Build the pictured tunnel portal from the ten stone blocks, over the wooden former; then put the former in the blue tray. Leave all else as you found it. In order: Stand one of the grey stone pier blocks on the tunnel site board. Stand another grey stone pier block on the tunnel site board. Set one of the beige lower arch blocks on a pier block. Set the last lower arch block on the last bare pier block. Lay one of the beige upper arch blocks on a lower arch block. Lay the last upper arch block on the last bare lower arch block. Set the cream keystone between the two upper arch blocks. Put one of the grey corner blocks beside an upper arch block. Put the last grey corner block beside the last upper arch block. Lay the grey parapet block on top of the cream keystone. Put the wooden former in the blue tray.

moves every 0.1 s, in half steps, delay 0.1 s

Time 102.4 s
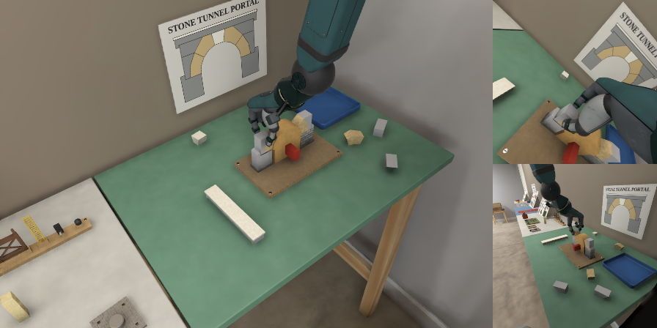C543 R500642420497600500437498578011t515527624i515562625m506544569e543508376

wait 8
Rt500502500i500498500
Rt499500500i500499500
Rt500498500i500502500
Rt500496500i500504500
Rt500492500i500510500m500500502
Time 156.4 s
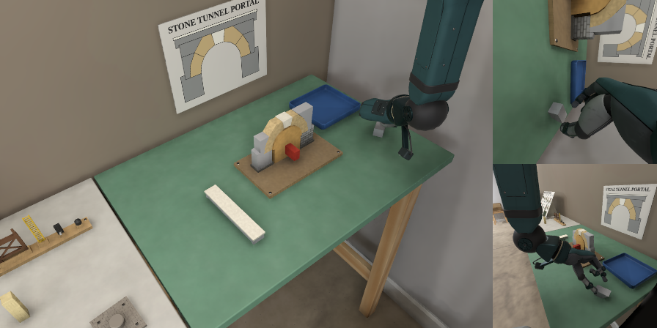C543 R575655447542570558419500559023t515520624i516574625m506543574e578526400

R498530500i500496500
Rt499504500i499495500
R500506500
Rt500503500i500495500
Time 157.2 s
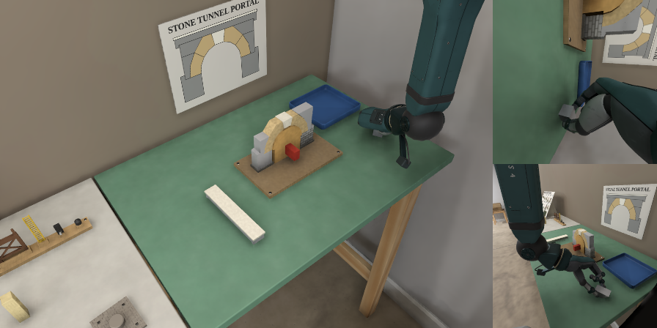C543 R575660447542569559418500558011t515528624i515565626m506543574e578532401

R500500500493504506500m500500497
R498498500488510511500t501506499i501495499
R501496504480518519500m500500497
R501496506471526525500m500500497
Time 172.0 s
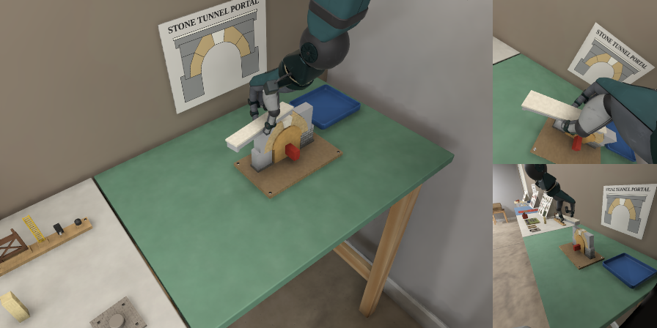C543 R501623411485599491451500587016t516525624i515566625m507544565e548490366

R559506587502518500500
R546508566502514500500
R530512540500510500500
R515514519
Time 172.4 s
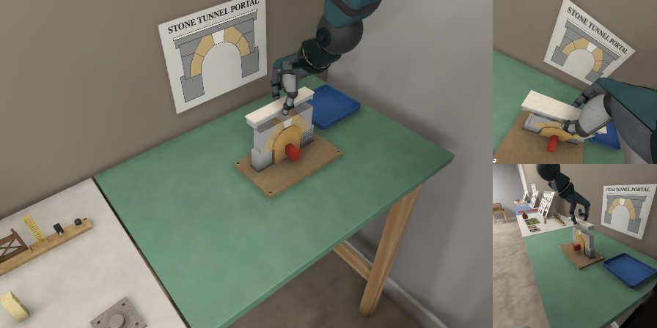C543 R512625427484599494463500593016t516525624i515566625m507544565e554493374

R506508507
hold
hold
hold
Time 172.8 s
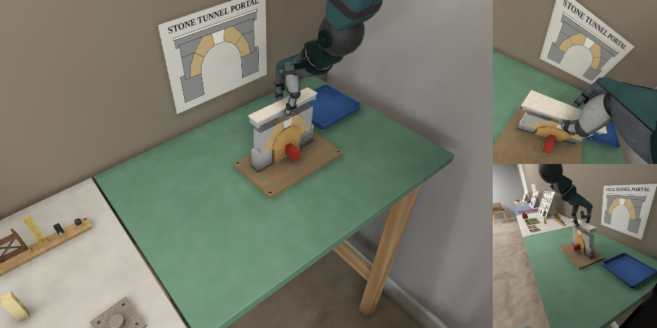C543 R513626429484599494464500593016t516525624i515566625m507544565e555495376

R500500500t500506499
hold
hold
hold
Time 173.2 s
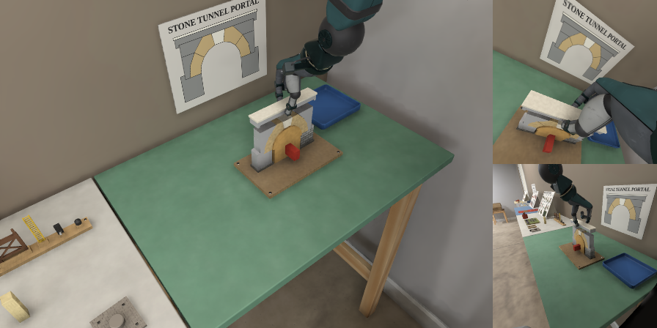C543 R513626429484599494464500593015t516525624i515566625m507544565e555495376

R500502502
R502506502500502502500
R502508502
R502510500500502502500
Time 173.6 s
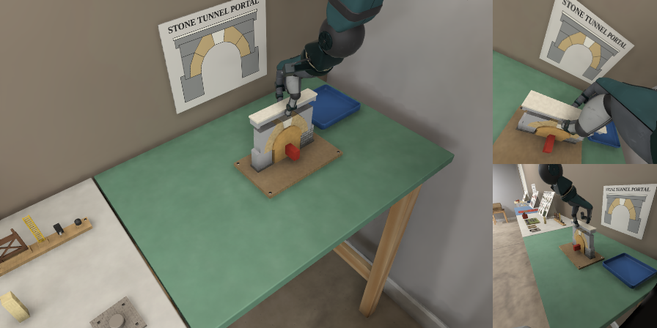C543 R513627429484599494465500594015t516525624i515566625m507544565e555495377

R500510500
R500510500
R500508500
R500508500
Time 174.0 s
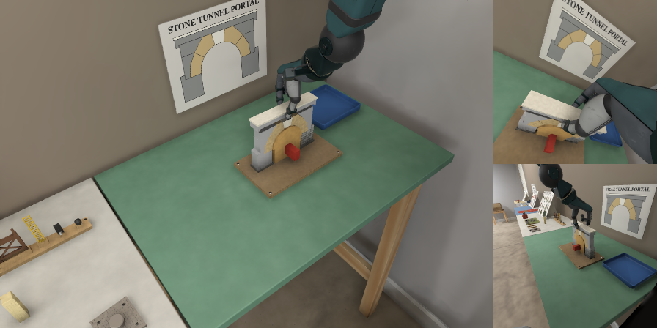C543 R513629429483598494465499594015t516525624i515566625m507544565e554497378

R500510500t499506498
R500512500
R500508500
hold
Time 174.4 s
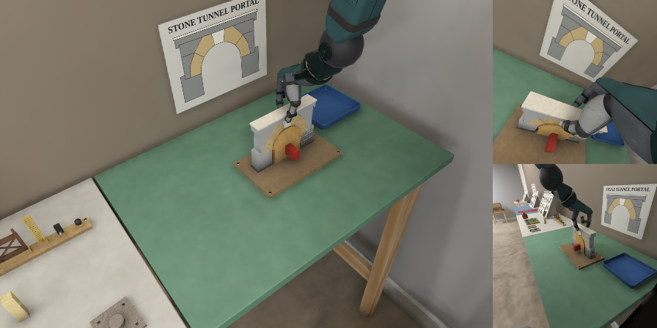C543 R513632429483598494465499594015t515525624i515566625m507544565e553499379

hold
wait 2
Rt500503500i500497500
Rt500501500i500500501
Rt500498500i500502500
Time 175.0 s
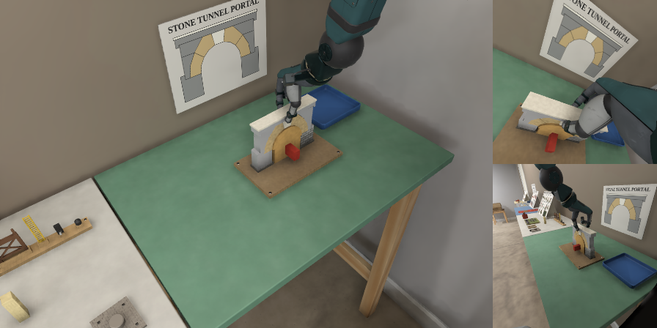C543 R513632429483598495465499594015t515525624i515567625m507544565e553499379

Rt500496500i500504500
Rt500493500i500507499m500500502
Ri500507499m500499505
Rt501497501i500505500m500499507
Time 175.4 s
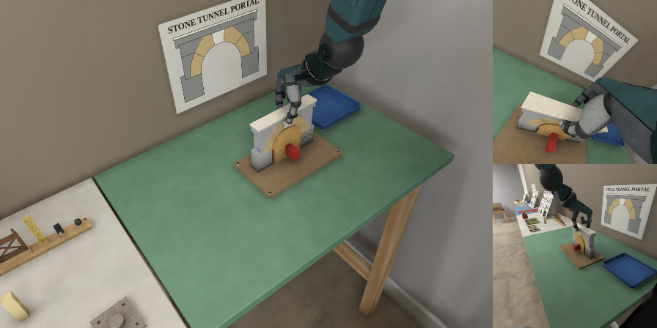C543 R513632429483598495465499594021t514521624i515571626m507544565e553499379

Ri500502500
R500496500m499500504
R500490500m499500503
R500482500
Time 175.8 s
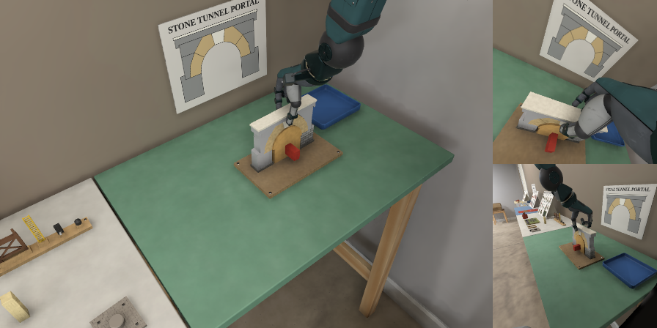C543 R513632429483598495465499594026t515518625i515575625m507543572e553499379

R500472500
R500466500
R500464498
R500468500
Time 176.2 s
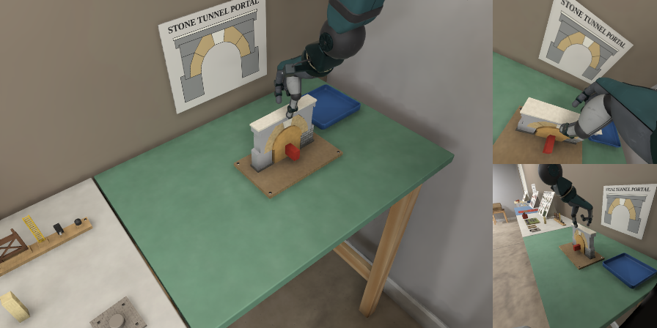C543 R513626429483598495465499594026t515518625i515575625m506543574e555495377

R500476500
R500486500
hold
R500498500
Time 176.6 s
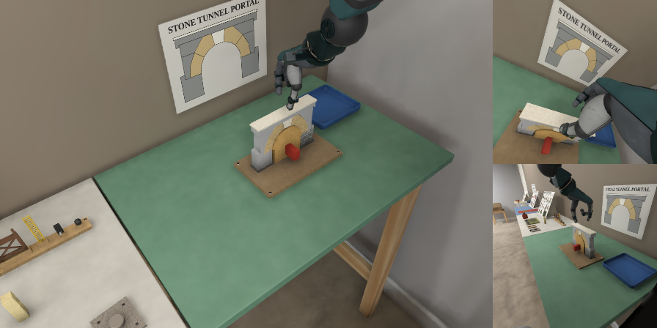C543 R513621429483598495465499594026t515518625i515575625m506543574e556491374

hold
hold
B503500504
B513500513
B528501524
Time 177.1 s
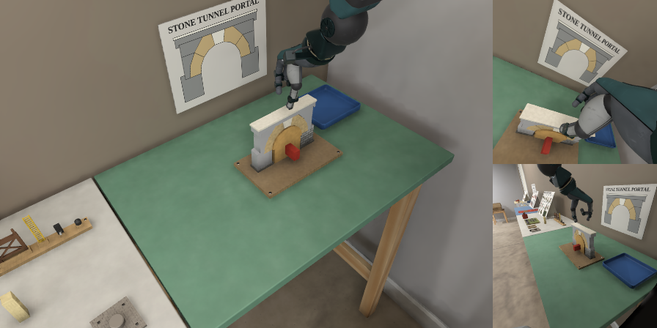C543 R512621429483598494465499593026t515518625i515575625m506543574e556491374

R492502500 B542501531
B552501536
B559501545
R502500498 B562501550
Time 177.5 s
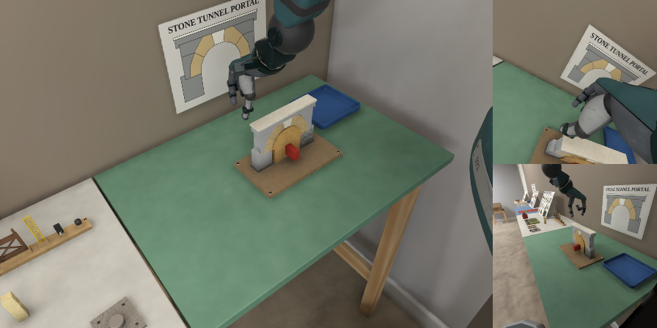C543 R483621419484598492454499589026t515518625i515575625m506543574e534491370

R499500496 B561501552
B557501550
B549500544
B537500534
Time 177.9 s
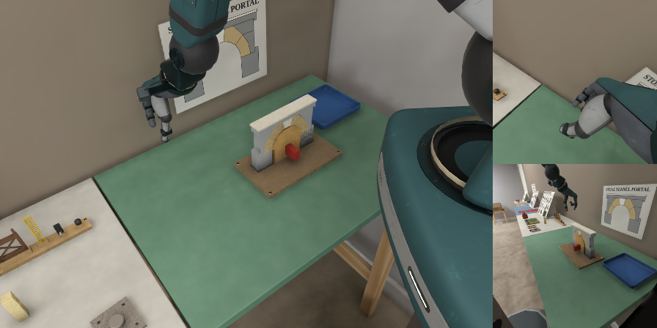C543 R443621402485598490441499580026t515518625i515575625m506543574e501491362

R504498501500500502500 B523499523
hold
hold
R504498501
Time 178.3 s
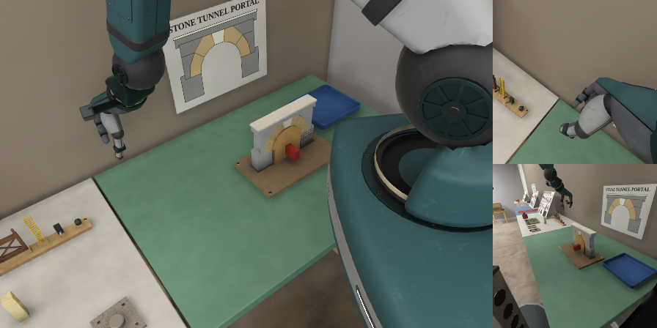C543 R427621393486598489435499576026t515518625i515575625m506543574e487491357

hold
hold
hold
hold
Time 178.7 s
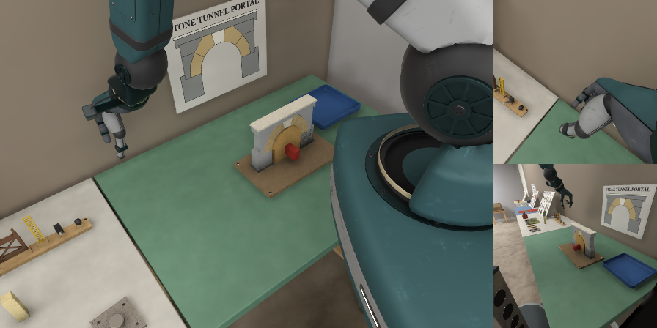C543 R427621393486598489435499576026t515518625i515575625m506543574e487491356

hold
hold
R513502501498504500500t500505499i500496500 B500500500
R533504503496508501500
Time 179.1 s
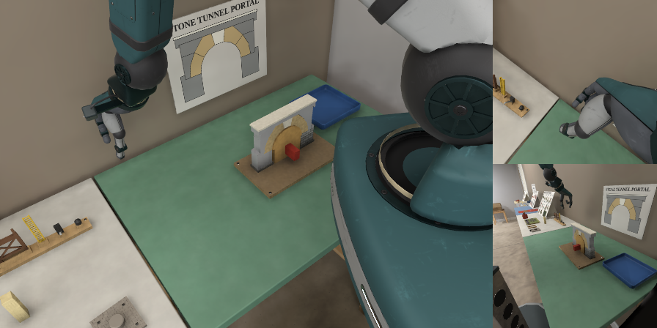C543 R427621393486598489435499576026t515518625i515575625m506543574e487491356

R562508502495516503500i500496500
R589514503491526504500t500503500i500497500
R611518502487534507500t501513498i501488498m500501498
R625520500486542509500t500503500i500496500m500501500
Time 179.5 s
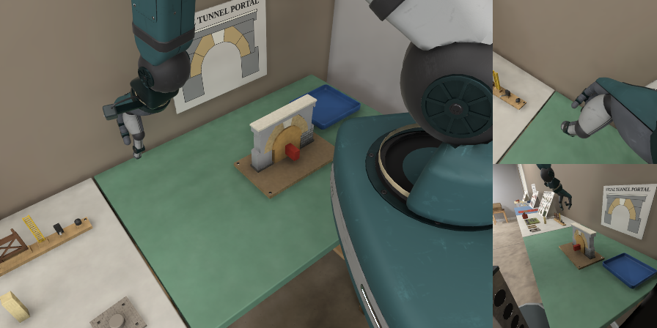C543 R439623393482598487445501583019t515523624i516572625m506543574e491489359

R633520501487548513500t500512497i501487497m500500498
R633520501487552515500t499493501i499505501m500500501
R636522504488558519500
R637524508491564525500m500500502
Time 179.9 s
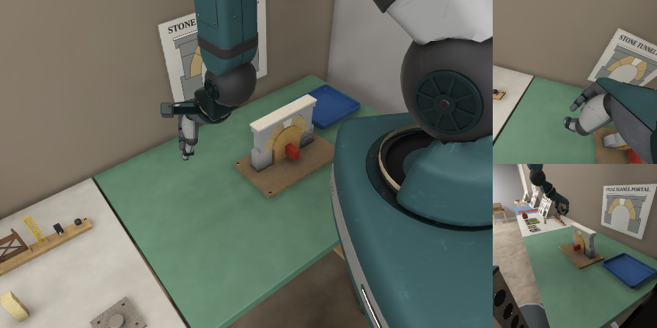C543 R465626393468594486475506597006t516532623i516562624m506543573e498489366

R635526515497566531500
R630526522504568534500
R624526530513568538500i500501500
R617528537519566541500
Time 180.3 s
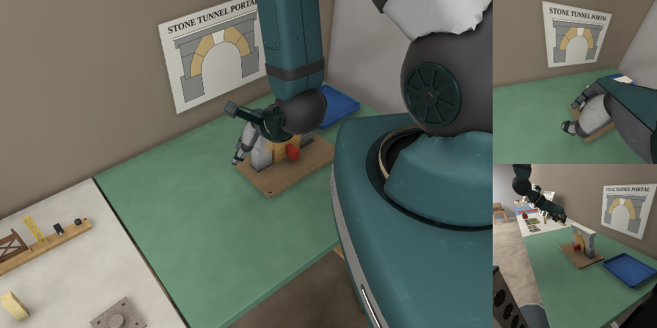C543 R491631396446584503520509598018t515523624i515569625m506543574e508500382

R612530542528562543500
R609534547532558542500
R596544546533550538500
R577554540532538532500
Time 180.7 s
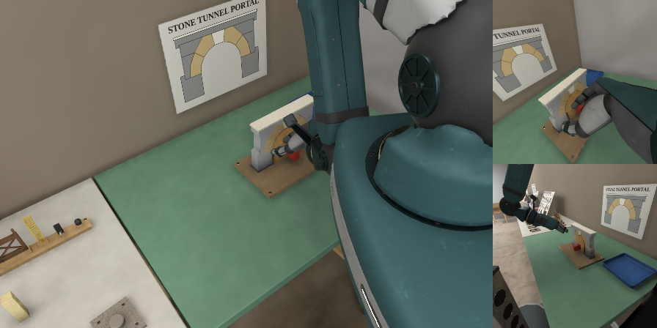C543 R513636406434561543558506581019t515523624i515570625m506543574e524526398

R548566530526524523500
R523572521520514518500
R507562513515506511500
R502544508508502506500
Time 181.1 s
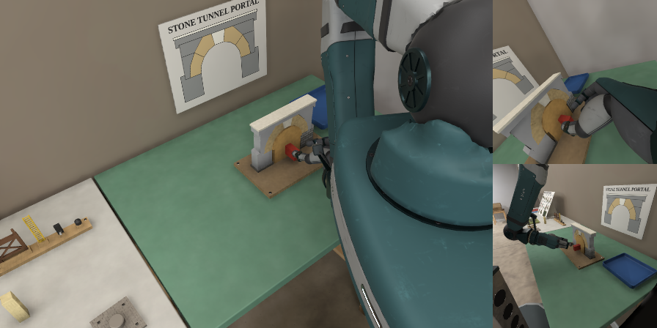C543 R523647413435538565572505569019t515523624i515570625m506543574e534551400

R501522504503502503500
hold
hold
hold
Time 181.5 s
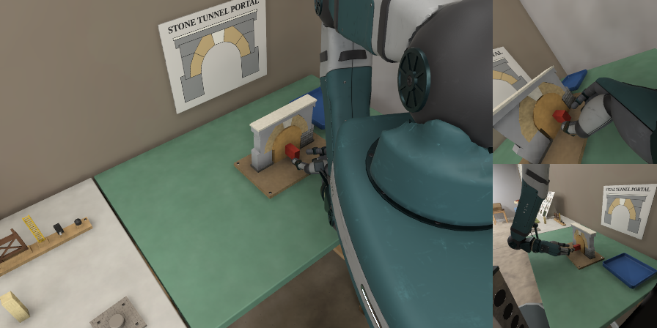C543 R524653414434533567573505569019t515523624i515570625m506543574e534559399

R494504510500498500500
R488508519
R483510526500496500500
R481508527500496498500
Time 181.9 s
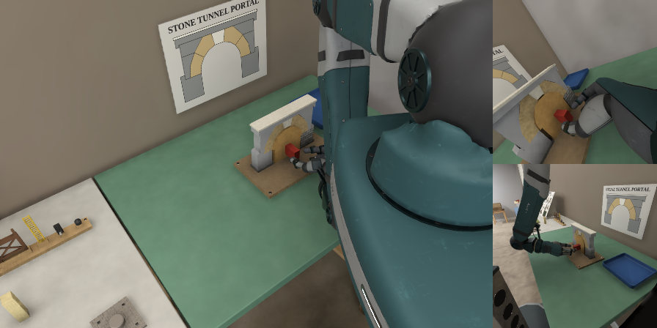C543 R522654417433533567572505570019t515523624i515570625m506543574e533559399

R483504524500496498500
R486502520500496500500
R492500510
hold
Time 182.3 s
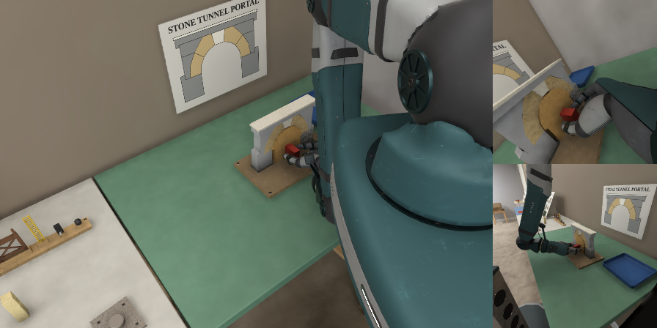C543 R518655422431533565570504572019t515523624i515570625m506543574e531557399

R500498500
Rt500505500i499496500
hold
Ri500495500
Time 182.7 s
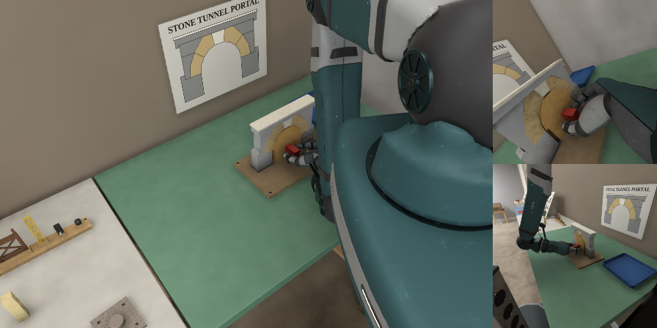C543 R518655422431533565570504572016t515525624i515569625m506543574e530557399

Rt500504500i500495500
Rt500504500i500495500
Ri500495500
Rt500504500i501495500
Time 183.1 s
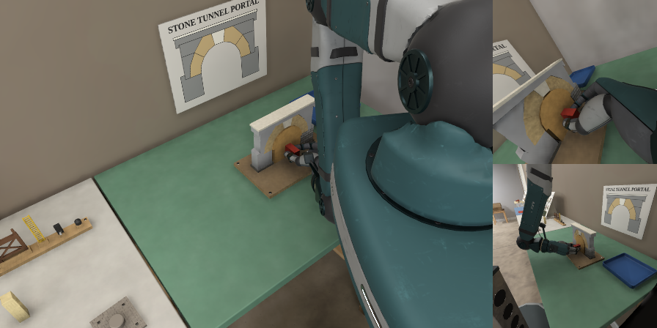C543 R518655422431533565570504572008t515530624i515563626m506543574e530557399

Rt500504500i501494500
Rt500499500i501494500
Rt500502499i500497499m500500499
Rt500503499i500497498m500500497
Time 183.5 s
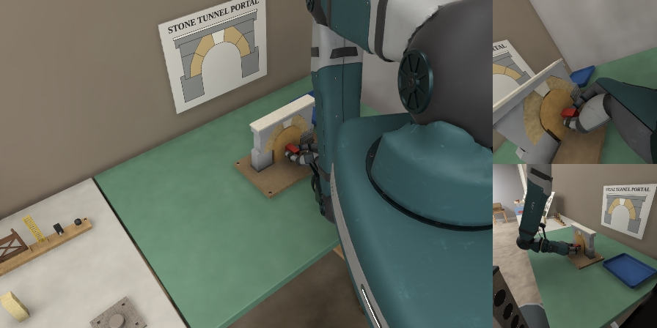C543 R518655422431533565570504572006t515530625i516559626m506543574e530557399

hold
Rm500500497
Rm500500497
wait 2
R503500497
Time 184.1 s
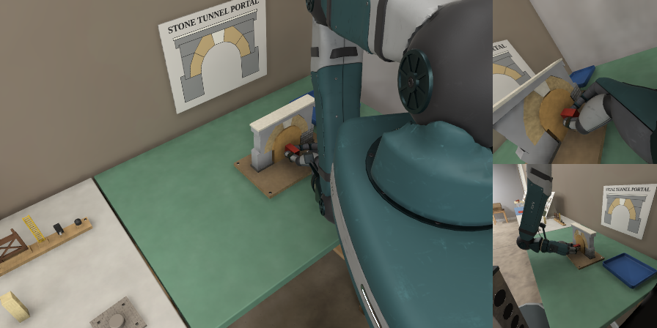C543 R518655422431533565570504572006t515531624i516559625m506544570e530557399

R506500492500502500500
R510500488
R513500483500502500500
R516500480500504500500
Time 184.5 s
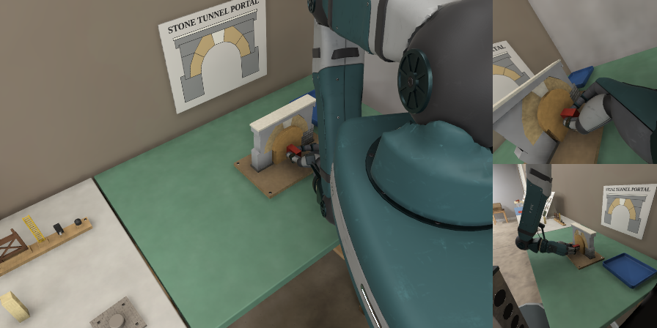C543 R520655420432533565570504571006t515531624i516559625m506544570e531558399

R518500478500504500500
R517500476500504500500
R517500474500504500500
R517500476500504500500
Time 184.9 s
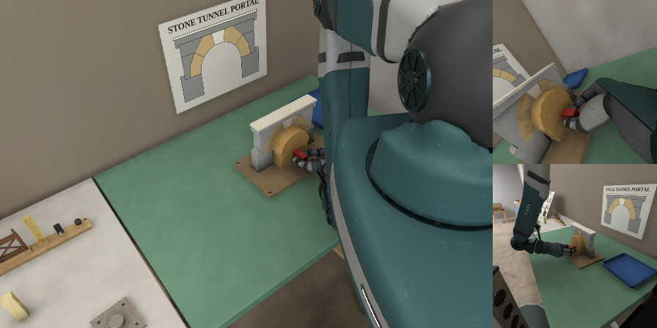C543 R523655416434534567572504569006t515531624i516559625m506544570e534560399

R518500478500504500500
R516502480500504500500
R513500483
R508500488502502500500
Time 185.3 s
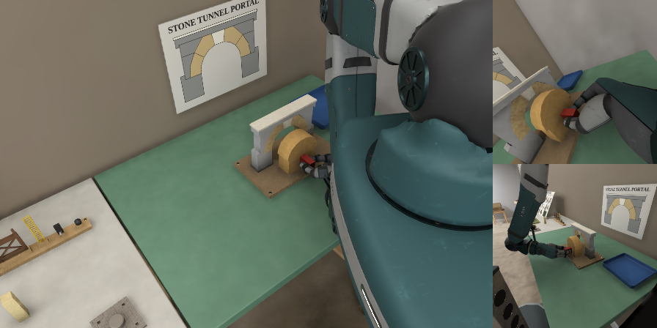C543 R527655411436534569574504567006t515531624i516559625m506544570e536562399

R505500493
hold
hold
hold
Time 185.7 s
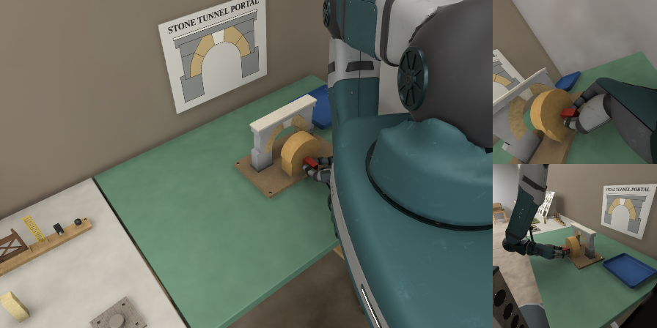C543 R528655409437533570575504566006t515531624i516559625m506544570e537563398

Rt502511497i502491498
R502500500t503523492i504480492m500500499
R505494497500502500500t504533485i506470485m500500497
R511486495500504500500t504532485i505469484
R520478496500506500500t504531485i504468483m500500497
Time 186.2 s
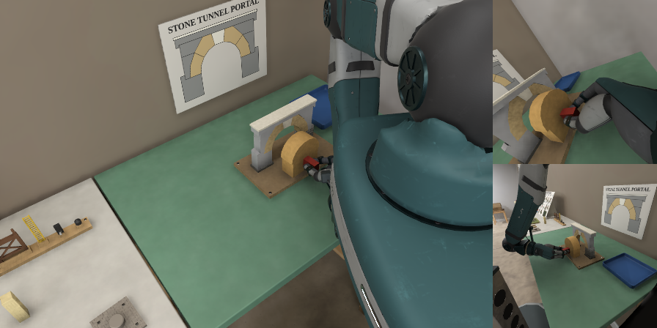C543 R528655409437533570575504566002t515534624i518559625m506544568e538563399

R528470498500508500500m500500497
R544462502500514500500
R562460511500520500500
R570470529500522502500t506530486m500501498
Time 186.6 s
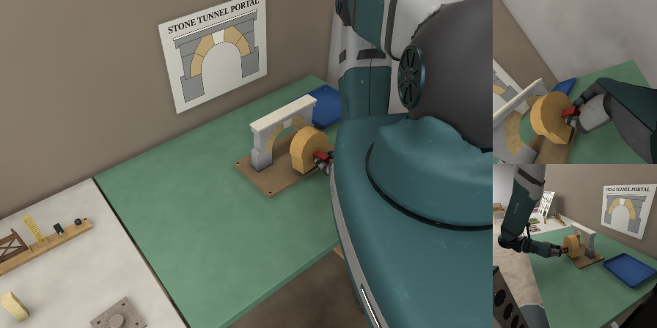C543 R534649409442534574580504560002t514535623i516559625m506544565e543558400

R571486550500520502500
R565496569502516500500
R557498581500512500500
R545498592500508500500
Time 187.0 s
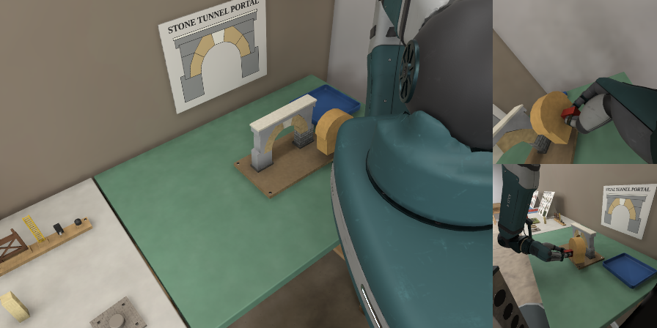C543 R549645419453533582587504549002t514535623i516559625m506545563e555550400

R535498599
R521498602
R511498604500498500500
R497498603500496498500
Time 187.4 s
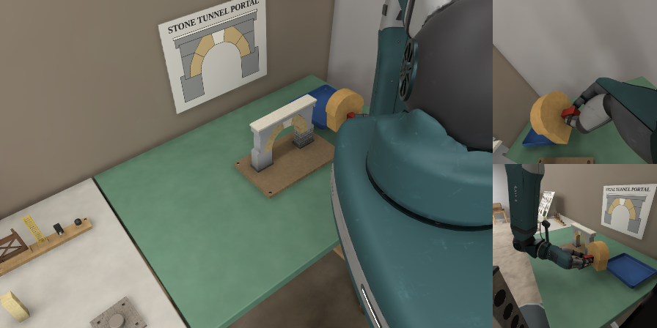C543 R556645439455533583589504546002t514535623i516559625m506545563e558543400

R486502600498494498500
R476508592498492500500
R471516578500492500500
R473516553500494500500
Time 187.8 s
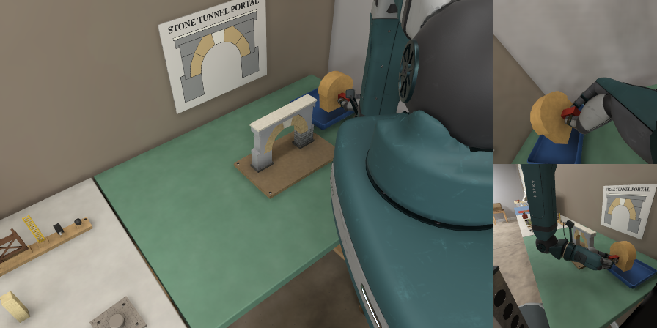C543 R553646461452533581586504550002t514535623i516559625m506545563e554542400

R480512531500496500500
R490506512t507530486
hold
hold
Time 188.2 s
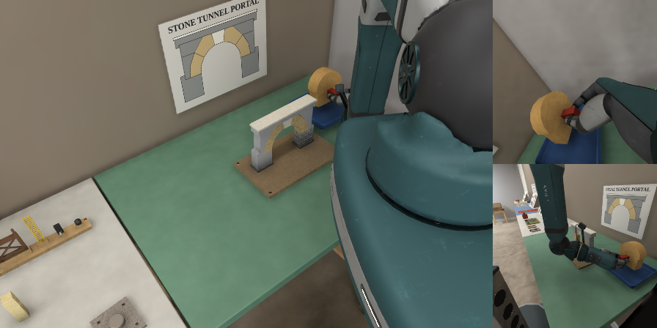C543 R549648469449533579585504553002t515535623i516559625m506545563e551545401

R498508500
R498516500500500498500
R498522498
R500522498
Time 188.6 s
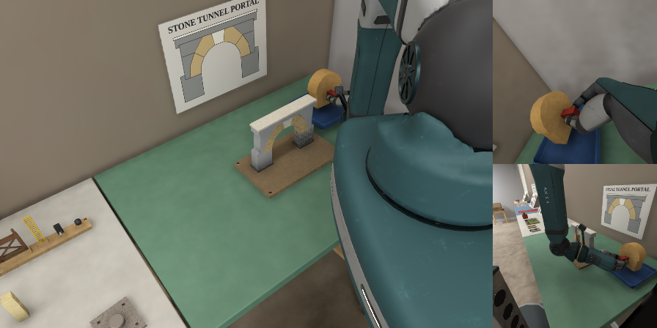C543 R549650469449533579585504553002t515535623i516559625m506545563e551547401

R500522500500500500500
R500518500
R500516500
R500512500
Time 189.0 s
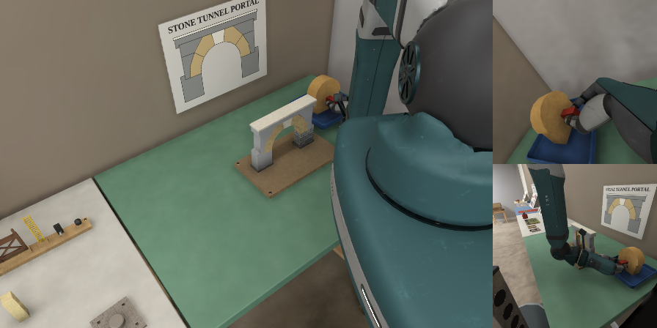C543 R549655469449534579584504553002t515535623i516559625m506545563e551551400

hold
R500502498
hold
hold
Rt505524490i504475488
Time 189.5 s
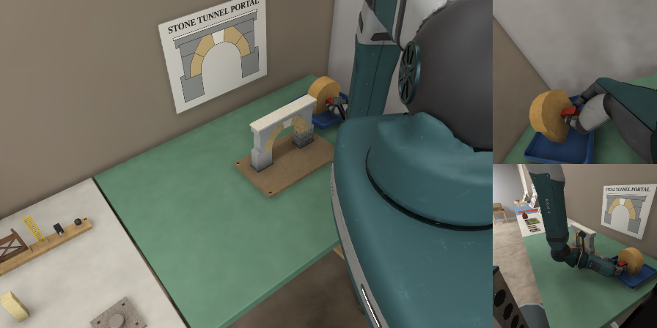C543 R549656469449534579584504553002t516535623i516559625m506545563e550553400

Rt502508498i501491497
Rt500499500i500501500
Rt500497500i500503500
Rt500495500i500505500
Rt500485500i499515499m500498503
Rm500499507
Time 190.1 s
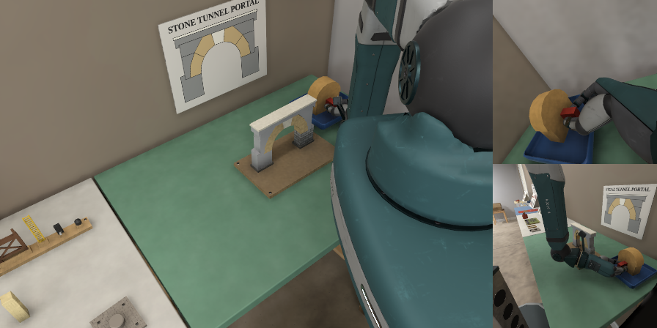C543 R549656469449534579584504553009t515530624i516563626m506545563e550553400

R500500500t500491501i499509500m500501507
Rt500497500m500500506
Rm500500505
R502500498i500499500m500499504
